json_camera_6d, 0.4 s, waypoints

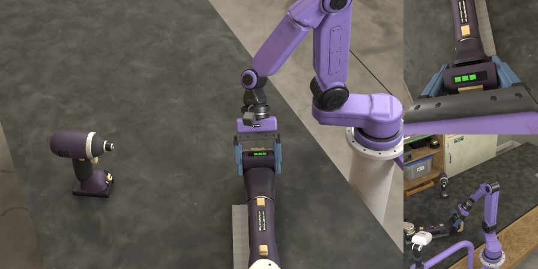R 137 83 1613, 7 99 12, -100 6 8, 80. Camera 2290, -7 -68 -73
{"arm": {"position": [0.137, 0.083, 1.613], "rotation": [-0.074, 0.128, -0.989, -0.995, 0.055, 0.082], "gripper": 0.080}}

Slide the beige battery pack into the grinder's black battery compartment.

{"arm": {"position": [0.140, 0.093, 1.625], "rotation": [-0.075, 0.133, -0.988, -0.995, 0.053, 0.083], "gripper": 0.070}}
